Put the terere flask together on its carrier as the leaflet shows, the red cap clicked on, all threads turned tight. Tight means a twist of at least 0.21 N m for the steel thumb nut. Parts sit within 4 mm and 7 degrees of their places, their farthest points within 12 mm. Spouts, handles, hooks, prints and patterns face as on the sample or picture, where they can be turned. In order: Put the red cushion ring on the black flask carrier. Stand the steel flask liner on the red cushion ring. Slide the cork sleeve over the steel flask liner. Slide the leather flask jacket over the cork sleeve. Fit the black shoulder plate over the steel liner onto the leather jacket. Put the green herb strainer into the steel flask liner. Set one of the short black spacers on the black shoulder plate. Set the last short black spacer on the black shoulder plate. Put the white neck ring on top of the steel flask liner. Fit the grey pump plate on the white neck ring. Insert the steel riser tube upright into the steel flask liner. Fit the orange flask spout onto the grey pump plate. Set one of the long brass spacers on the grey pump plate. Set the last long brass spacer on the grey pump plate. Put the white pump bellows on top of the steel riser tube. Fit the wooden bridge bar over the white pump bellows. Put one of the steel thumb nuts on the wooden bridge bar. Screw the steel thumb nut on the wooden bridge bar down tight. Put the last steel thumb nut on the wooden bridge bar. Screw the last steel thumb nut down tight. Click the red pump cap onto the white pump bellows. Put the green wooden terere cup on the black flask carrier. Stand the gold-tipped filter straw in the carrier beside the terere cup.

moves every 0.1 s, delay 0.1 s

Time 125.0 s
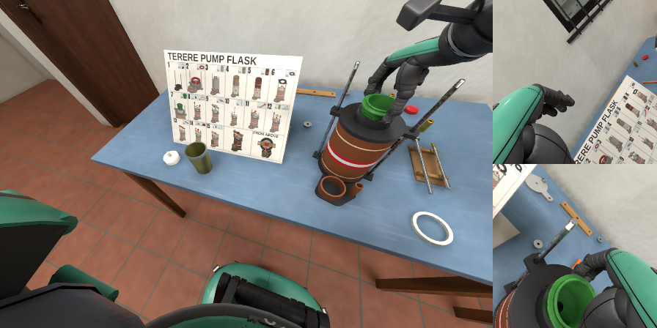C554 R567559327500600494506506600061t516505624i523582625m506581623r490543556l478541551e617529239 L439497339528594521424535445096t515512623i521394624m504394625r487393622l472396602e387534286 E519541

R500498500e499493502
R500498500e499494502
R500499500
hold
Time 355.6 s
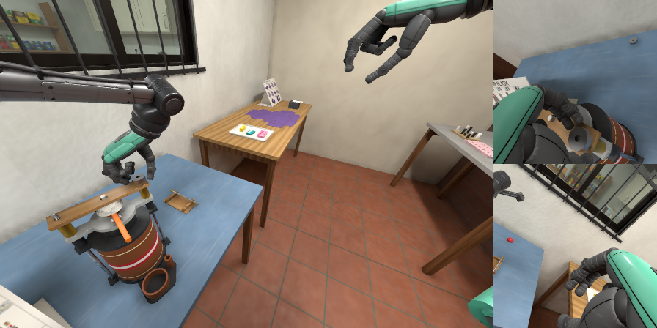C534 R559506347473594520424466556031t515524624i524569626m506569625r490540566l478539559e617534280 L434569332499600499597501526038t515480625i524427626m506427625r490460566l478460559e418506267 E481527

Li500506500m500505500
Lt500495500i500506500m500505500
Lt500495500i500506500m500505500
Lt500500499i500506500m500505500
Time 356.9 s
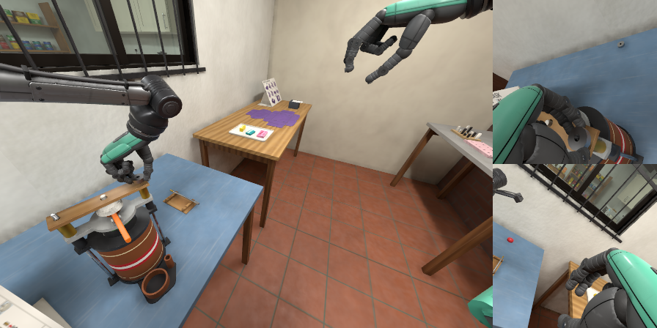C534 R559506347472594520424466556031t515524624i524569626m506569625r490540566l478539559e617534280 L434569332499600499600501509021t514472624i524436626m506436625r490460562l479460556e415505264 E481527

L500500502501551500500t504478493r500499497l500499498
L500500502501552500500i499512496m500508497l500499498
L501500502500551500500r500499498l500499498e465507468
L501500502500551499500
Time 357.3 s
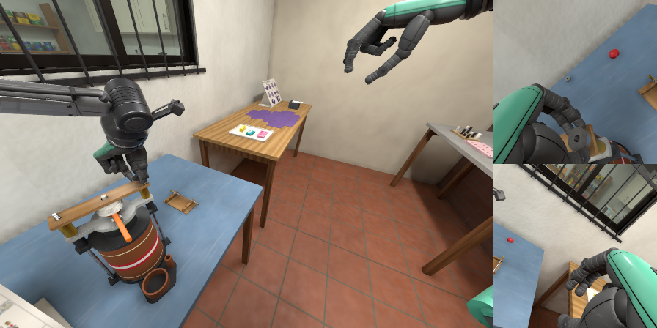C534 R559506347472594520424466556031t515524624i524569626m506569625r490540566l478539559e617535280 L434570333499600499581500442021t514472624i524436626m506436624r490460558l479459553e402503253 E481527

L501500502500552499500e469515469
L502500502500552499500r499499499l500499499
L502500501500550499500
L502500501501549499500
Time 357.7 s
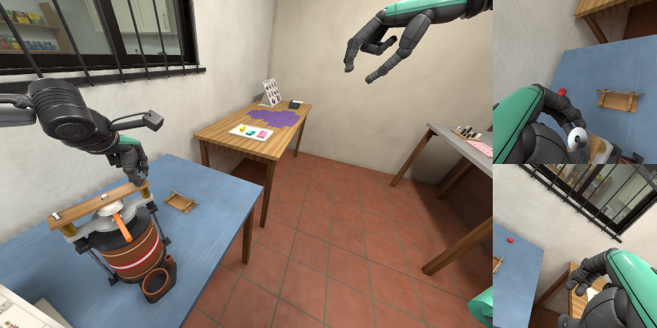C534 R559506347472594521424466556031t515524624i524569626m506569625r490540566l478539559e617534280 L435570333499600498520498402021t515473624i524437625m506437624r490459557l478459552e390509241 E481527

L502500501501548499500m500507497r500498499
L503500501500547499500
L503500501500549499500
L503500501500551499500
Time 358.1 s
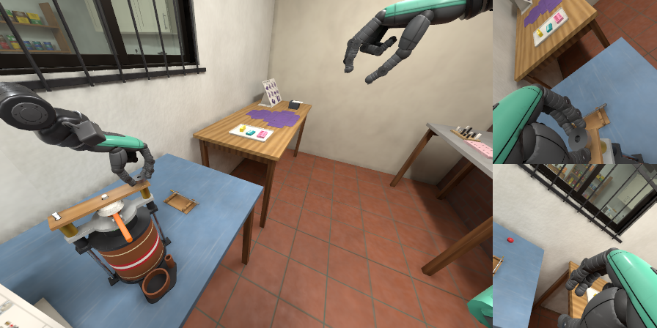C534 R559506347473594520424466556031t515524624i524569626m506569625r490540566l478539559e617534280 L435570333498600499452498412021t515473624i524437625m506437624r490457556l478458551e384519238 E481527

L503500500499552499500
L503500500499552499500
L504500499499552499500
L503499499499552499500e532506542
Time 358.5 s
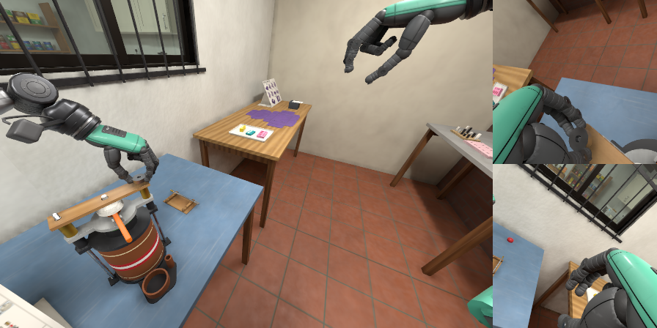C534 R559506347473594521424466556031t515524624i524569626m506569625r490540566l478539559e617534280 L435570333498600500406498467021t516473624i524437625m506438624r490457556l478458551e388528249 E481527

L503500499499552499500t501477493m500505499
L503500498499552499500e543497540
L503499498499545500500
L503499498499535501500
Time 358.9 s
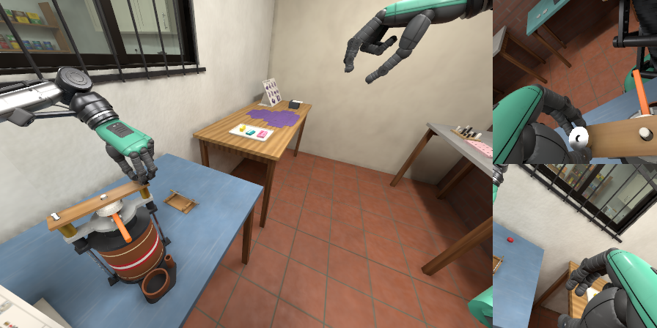C534 R559506347473594520424466556031t515524624i524569626m506569625r490540566l478539559e617534280 L435570332500600501408500540021t516473624i525436625m506438625r490457556l478458551e402529264 E481527

L503499498498521500500
hold
hold
L501499499500499500500t501480494i498510497m500504498
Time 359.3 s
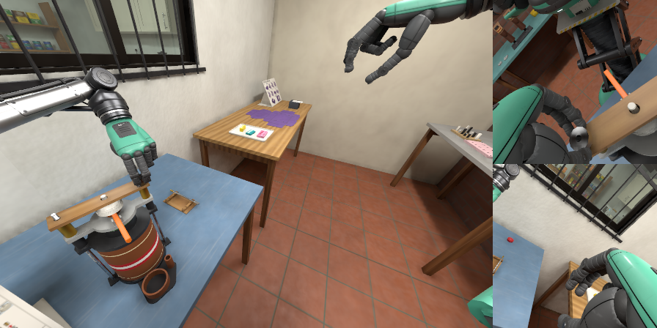C534 R559506347473594520424466556031t515524624i524569626m506569625r490540566l478539559e617534280 L435570332500600500426500567021t516473624i525437625m506438625r490457556l478458551e412529271 E481527

L500499500500498500500t500492498i499504499m500502499
L500499499500494500500t500501500i500500499m500500499
L501499499499487500500t500502500i500499500m500499500
L501499499499475500500t500502500i500498500m500499500e477497483
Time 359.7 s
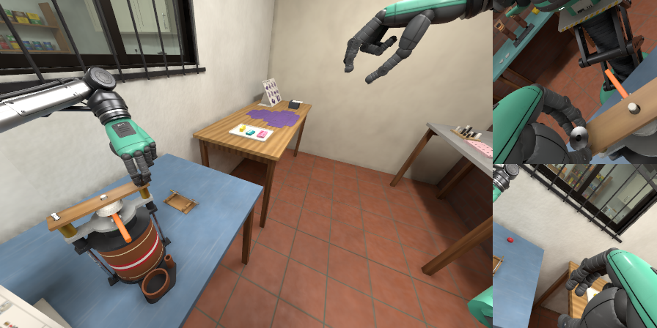C534 R559506347472594520424466556031t515524624i524569626m506569625r490540566l478539559e617534280 L435570332500600500424500565023t516474625i525436625m506437625r490457556l478458551e410529270 E481527

L501499500499464500500t501501500i500498500m500498500
L501499499500455500500t501503500i500495500m500495500
L502499499500449500500t500506500i500493500m500492501r500501502l500500503e461497461
L501498500500446500500i499494500m500493501r500502506l501502505
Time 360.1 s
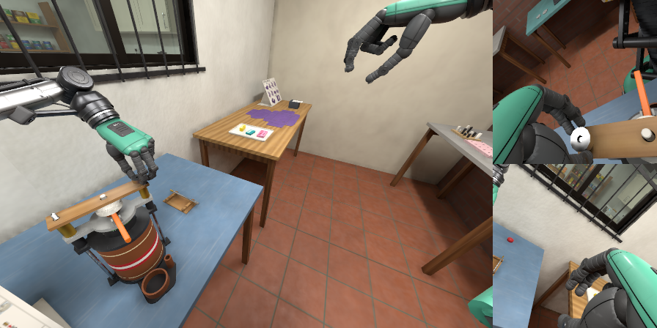C534 R559506347472594520424466556031t515524624i524569626m506569625r490540566l478539559e617534280 L435570332499600500403499522029t516477625i525433625m506434625r490457556l478458551e398528261 E481527

L500498501500446500500t499501500r500501504l501503505e471491458
L500500501500446499500m500498500r500501506l501502504
L500500501500446499500r500501505l500500503e485483466
L500500500501448500500l500500502
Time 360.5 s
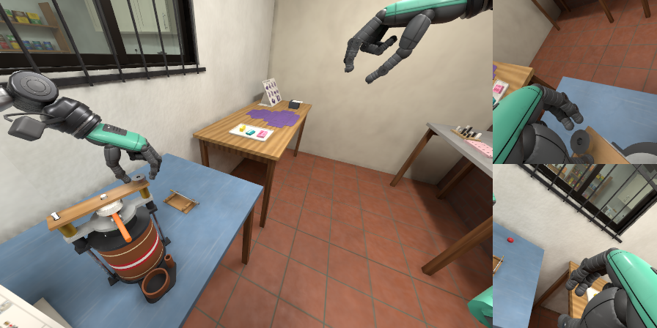C534 R559506347473594520424466556031t515524624i524569626m506569625r490540566l478539559e617534280 L435569333499600499415498447039t515481625i524427625m506427625r490459561l479461556e386525245 E481527

L500499500501451500500r500500502l500500502
L500500500501453500500r500500501e505474492
L499499500500453500500
L499499500500451500500
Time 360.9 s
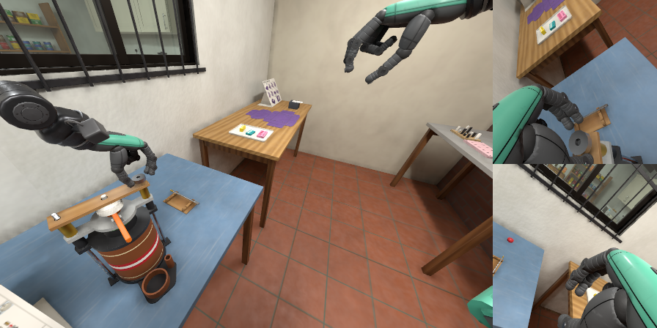C534 R559506347473594520424466556031t515524624i524569626m506569625r490540566l478539559e617534280 L435570333499600499471499404038t515480625i524427625m506427625r490460566l478461559e385516238 E481527

L499500500500448500500
L499500500500446501500e528477526
L499500500499446501500
L499500500499445501500e537484534
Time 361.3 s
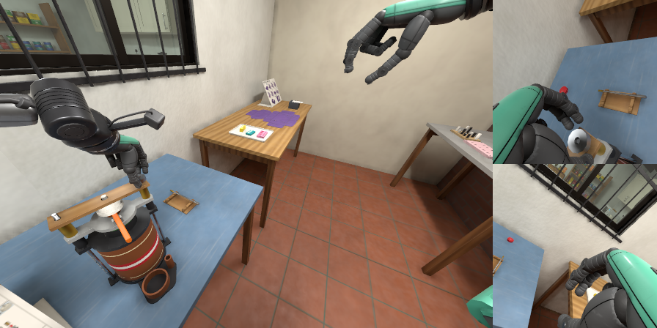C534 R559506347473594520424466556031t515524624i524569626m506569625r490540566l478539559e617534280 L435569333500600499542499409038t515480625i524427625m506427625r490460566l478461559e393506244 E481527

L499501499499445501500
L499501499499445501500e539496534
L500501498499445500500
L501500498499450500500
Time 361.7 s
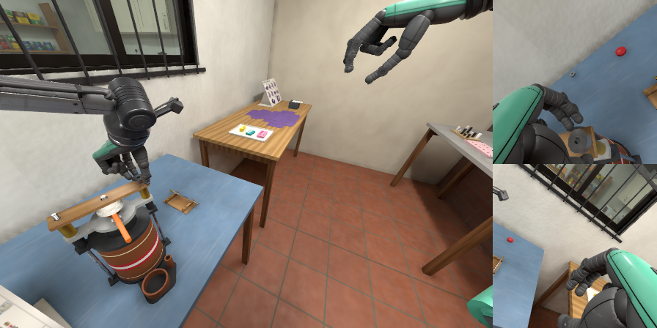C534 R559506347473594520424466556031t515524624i524569626m506569625r490540566l478539559e617534280 L434570333500600500594500466038t515480625i524427625m506427625r490460566l478461559e408502257 E481527

L501501498499461500500
L501501499499474501500e517507513
L501500499499488500500
hold
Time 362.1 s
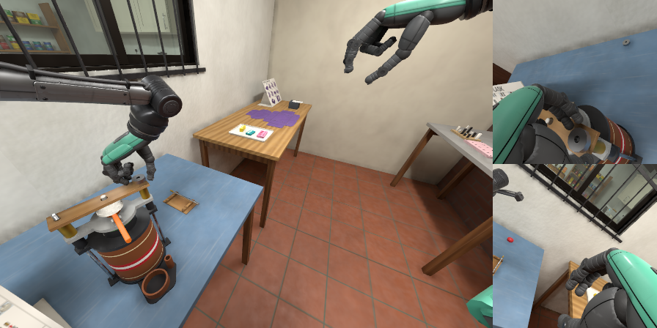C534 R559506347473594520424466556031t515524624i524569626m506569625r490540566l478539559e617534280 L434570332500600499597501523038t515480625i524427625m506427625r490460566l478461559e418505266 E481527

L500499499500500500500
hold
hold
Lt500494500i500505500m500505500
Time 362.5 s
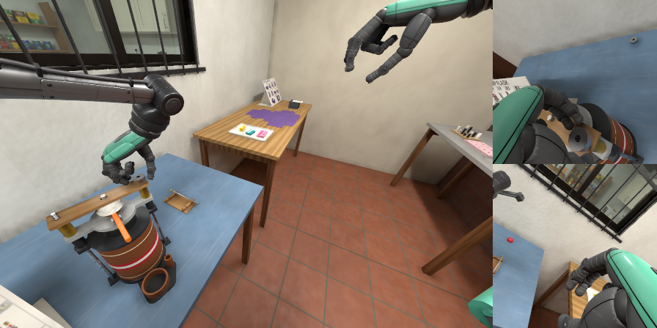C534 R559506347473594520424466556031t515524624i524569626m506569625r490540566l478539559e616534280 L434569332499600499596501526038t515480625i524427625m506427625r490460566l478461559e419505266 E481527

hold
Lt500494500i500505500m500505500
Lt500495500i500505500m500505500
Lt499500500i500505500m500505500
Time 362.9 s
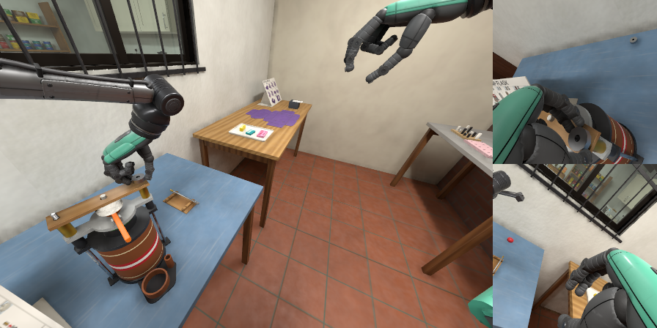C534 R559506347473594520424466556031t515524624i524569626m506569625r490540566l478539559e616534280 L434569332499600499597501526028t515475625i524432625m506432625r490460566l478461559e419505266 E481527

Li500505500m500505500
Lt500495499i500501500m500501500
Lt501486497i499504499m500504498r500500499l501500499
Lt502478493i499507497m500507496r500500497l501500497
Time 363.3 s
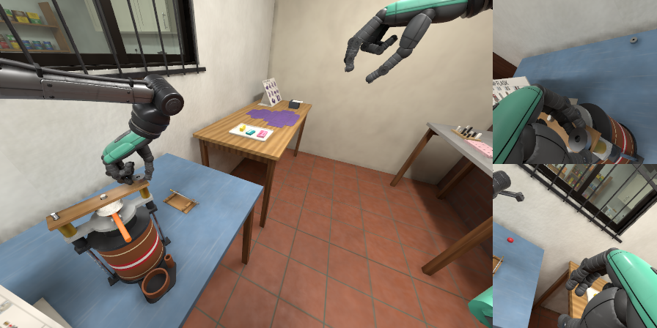C534 R559506347473594520424466556031t515524624i524569626m506569625r490540566l478539559e617534280 L434569332499600499597501526024t515475625i524436626m506436626r490460566l478461559e419505266 E481527

Lt502476493i499510497m500509496
L499499500500505500500t502477493m499510496r500500497l501500497
L499499500500515500500r500500497
L498499501500528500500l500500498
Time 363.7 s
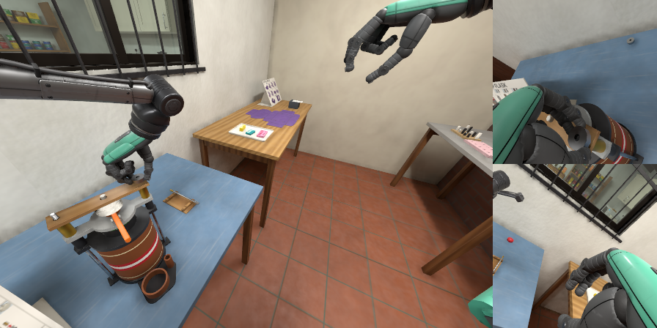C534 R559506347472594520424466556031t515524624i524569626m506569625r490540566l478539559e616534280 L434569332499600499598501521021t516472624i524436625m506436625r490460562l479461556e418505266 E481527

L498500501500541500500i498510497m500510496r500500497l500500498e476489478
L499500501500548499500
L499500501500551499500r500499497l500499498
L499500502501552500500e465502468
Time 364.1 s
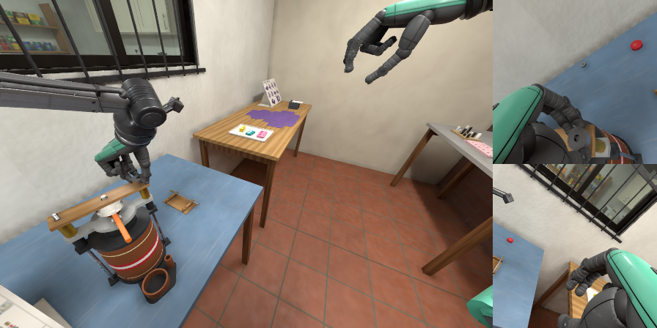C534 R559506347472594521424466556031t515524624i524569626m506569625r490540566l478539559e616535280 L434570333500600498593500462021t515472625i524436625m506436625r490460559l479461554e409502259 E481527

L500500502501552500500
L501500502500552500500r499499499l500499499
L501500502500552499500e468519470
L501500501500551499500
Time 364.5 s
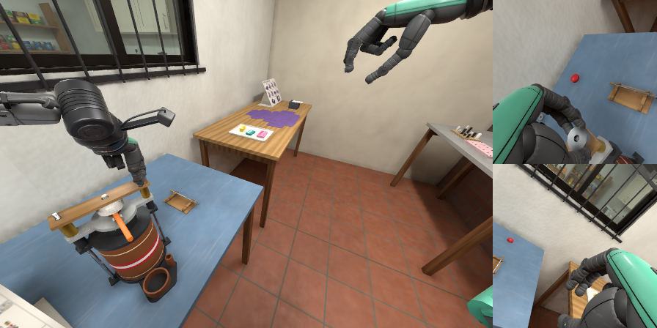C534 R559506347472594520424466556031t515524624i524569626m506569625r490540566l478539559e617535280 L435570333499600498542499409021t515473625i524437625m506436625r490459557l478459552e395505246 E481527

L502499501501550499500r500499499l500499499e480519480
L502500502501549499500
L502499502501548499500
L502499501500548499500e493532508
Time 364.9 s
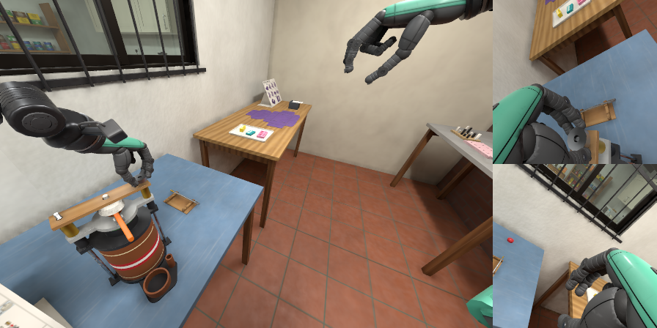C534 R559506347473594521424466556031t515524624i524569626m506569625r490540566l478539559e617535280 L435570333499600499472498404021t515473625i524437625m506436625r490458556l478458551e386514238 E481527

L502500501500550499500
L502500500500551499500
L503499500500552499500
L504499500500552499500e521510537
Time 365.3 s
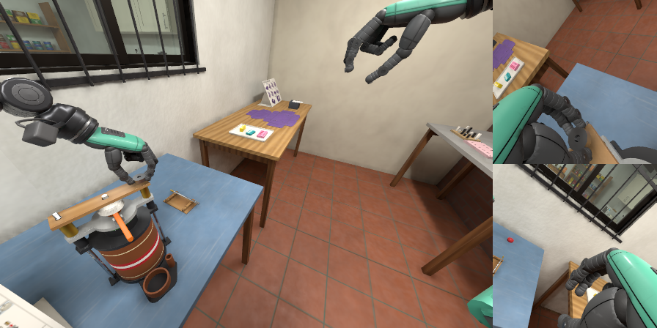C534 R559506347473594521424466556031t515524624i524569626m506569625r490540566l478539559e617534280 L435570332499600499416499446021t516473625i524437625m506437625r490458556l478458551e385525243 E481527

L504499499499553499500e528506540
L504499499499553500500t500477492m500508497r500499499e535503542
L504499498499552500500e539503540
L504499498499550500500e543498537
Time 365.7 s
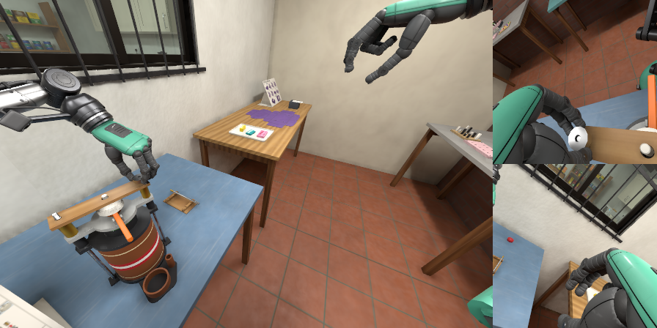C534 R559506347473594520424466556031t515524624i524569626m506569625r490540566l478539559e617535280 L435570332499600500402499519021t516473625i524437625m506437625r490457556l478458551e396529258 E481527

L504499498499542500500e539497530
L503499498499531500500e530498520
L503499497499517500500
hold
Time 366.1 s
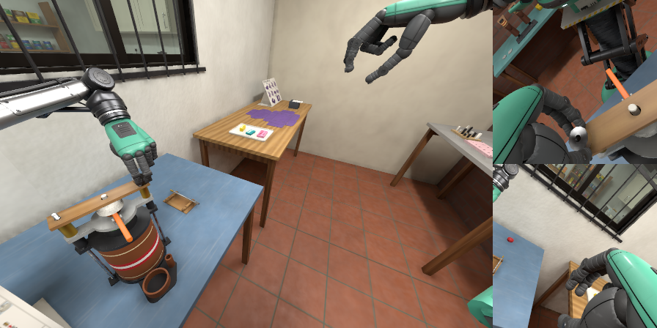C534 R559506347473594520424466556031t515524624i524569626m506569625r490540566l478539559e617535280 L435570332500600500425500566021t516473624i524437625m506438625r490457555l478458551e410528269 E481527

hold
L502499498t499477493m500506498
L501499499t499489498i499504499m500503499
L500499499500498500500t501500500i500499500m500501500
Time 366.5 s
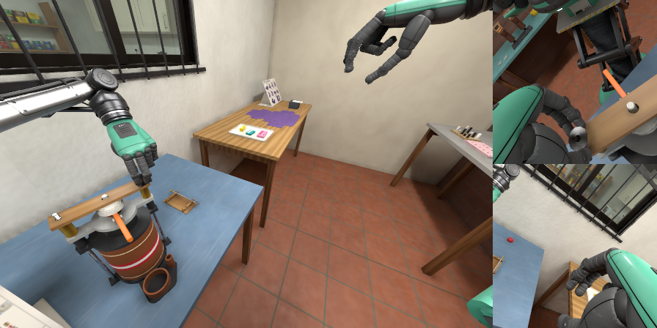C534 R559506347473594520424466556031t515524624i524569626m506569625r490540566l478539559e617534280 L435570332500600500426500567021t516473624i524437625m506438625r490457555l478458551e412528271 E481527

L500499499500493500500t500501500m500499500
L500499499500487500500t500501500i500499500m500499500
L500499499499476500500t500501500i500498500m500498500
L501499499499465500500t501502500i500496500m500497500e469498476
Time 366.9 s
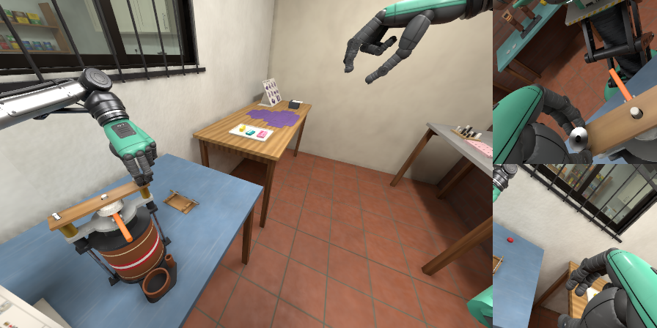C534 R559506347472594520424466556031t515524624i524569626m506569625r490540566l478539559e617534280 L435570332500600500418500557026t516476625i524435625m506436625r490457555l478458551e409528269 E481527

L501499500499455500500t500506499i500492500m500492500r500501502l500500502
L501498500500449500500t499504499m500492500r500502506l501502505
L501498500500446500500t499502500r500501504l501503505e464494457
L501498500500445500500t499499500r500501506l501502505
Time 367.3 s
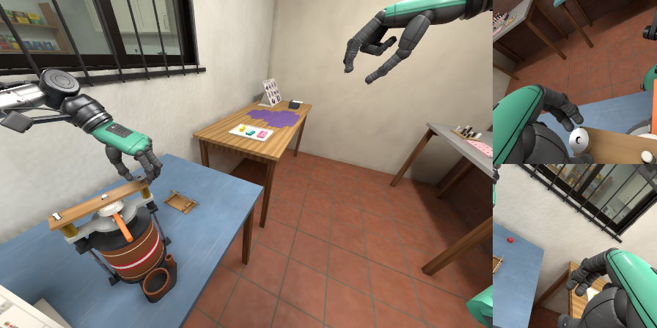C534 R559506347472594520424466556031t515524624i524569626m506569625r490540566l478539559e617534280 L435570332499600499400499494038t516481624i524427625m506428625r490459560l478459554e395528257 E481527

L500499500500445500500r500501505l500500503e477484461
L500499501501446499500l500500502
L500499501501449499500r500500502l500500502e494475475
L500500500501452500500r500500501
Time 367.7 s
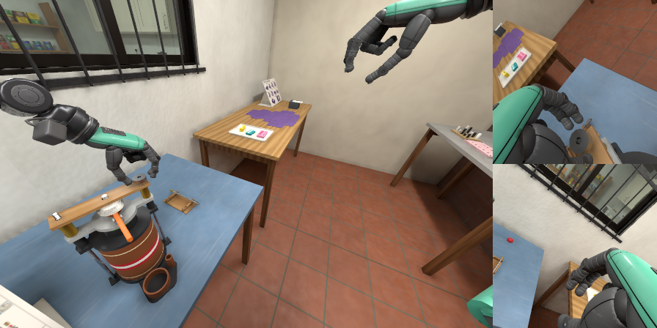C534 R559506347472594520424466556031t515524624i524569626m506569625r490540566l478539559e617534280 L435570333500600499434499425038t515480624i524427625m506427625r490460565l478460558e385522241 E481527

L500499500500453500500r500500501e507471492
L500500500500453500500
L499500501500451500500
L498500501500448501500e524473518
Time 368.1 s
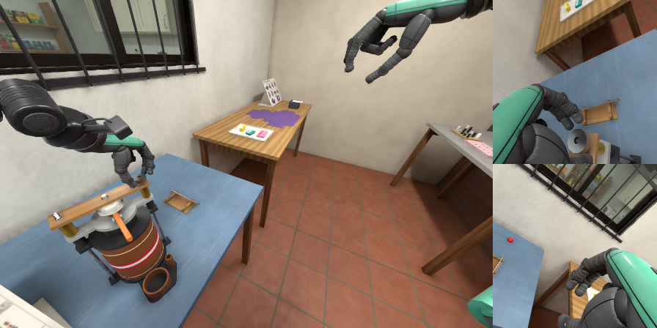C534 R559506347473594520424466556031t515524624i524569626m506569625r490540566l478539559e617534280 L435570333500600499496499400038t515480624i524427625m506427625r490460566l478461559e387510237 E481527

L498500500500446501500
L499499499500445501500e535478530
L499500500499445501500
L499500500499445501500e541490535
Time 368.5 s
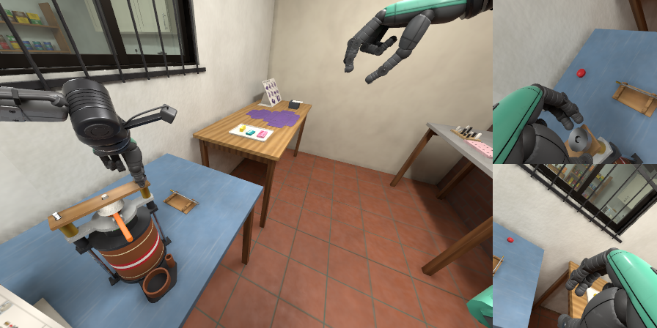C534 R559506347473594520424466556031t515524624i524569626m506569625r490540566l478539559e617535280 L434569333500600500567500426038t515480624i524427625m506427625r490460566l478461559e398501246 E481527

L500501499499446501500
L500500498499446501500
L501500498499450500500e532509528
L501500498499460500500
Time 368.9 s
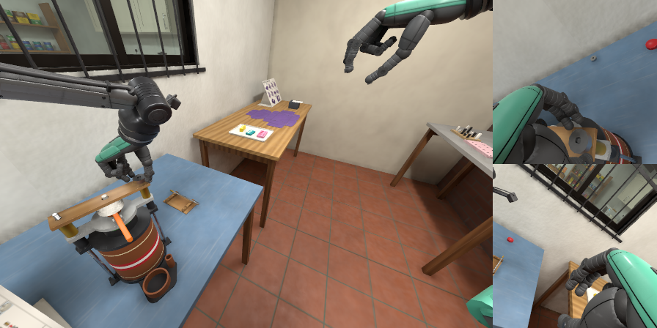C534 R559506347473594520424466556031t515524624i524569626m506569625r490540566l478539559e617535280 L434570333500600500600500494038t515480624i524427625m506427625r490460566l478461559e413500260 E481527

L501500498499474500500
L501501498499488500500
hold
hold
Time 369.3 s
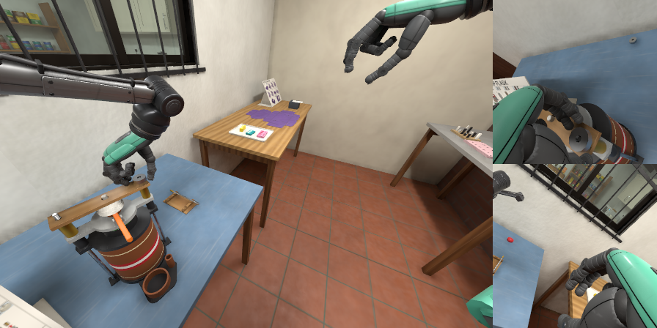C534 R559506347473594520424466556031t515524624i524569626m506569625r490540566l478539559e617535280 L434570332499600499597501526038t515480624i524427625m506427625r490460566l478461559e420503266 E481527

hold
Lt500495500i500505500m500505500
hold
Li500505500m501505500
Lt500496500i500505500m501505500
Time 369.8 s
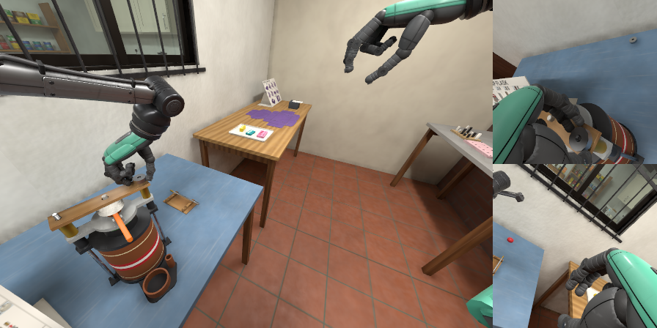C534 R559506347473594520424466556031t515524624i524569626m506569625r490540566l478539559e617535280 L434570332500600499597501526030t515476624i524431625m506431625r490460566l478461559e420503266 E481527

Lt500501500i500505500m500505500
Li500505500m500505500
Li500501500m500506500
Lt500495499i500502499m500502499
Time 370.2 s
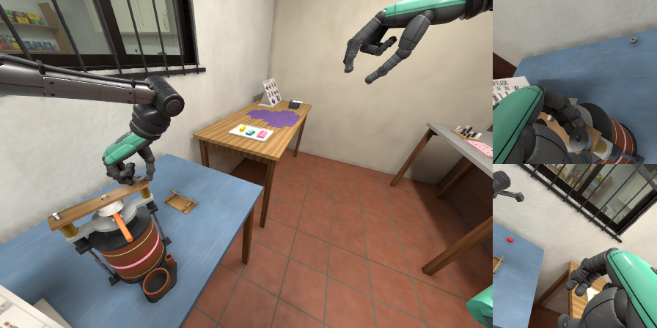C534 R559506347473594520424466556031t515524624i524569626m506569625r490540566l478539559e617535280 L434570332499600499597501526026t515477624i524436626m506436626r490460566l478461559e421503266 E481527

Lt501487497i499505498m499505497r500500498l501500498
Lt502479495i498509497m499508496r500500497
L500499500500505500500t502478494i498510497m499510496r500500497l501500497
L499499500500515500500r500500497
L499499501500528500500i499511497r500500497l500500498e487490486
